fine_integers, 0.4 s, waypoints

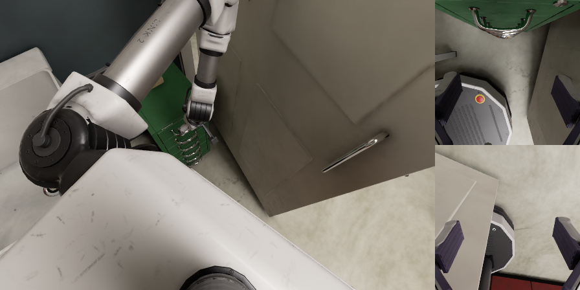R 563 -248 763, 0 0 -100, 0 -100 0, 96. L 354 336 694, 9 31 -95, 96 -30 0, 96. Camera 102 35 1421, 30 23 -92, 60 -80 0
56337,-24810,76318,31404,-2,-30,9600,35367,33583,69383,-23515,-17332,-3832,9600

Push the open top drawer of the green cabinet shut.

done
